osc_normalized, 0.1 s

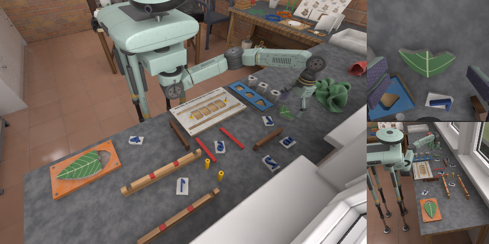R 657 430 53, 0 -1 -100, 93 -37 0, 113. Base. Camera 892 -334 638, -57 34 -75, 54 84 -2

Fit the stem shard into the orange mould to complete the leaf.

[0.002, 0.002, -0.027, 0.000, 0.000, 0.000, -0.89, 0.000, 0.000, 0.000]
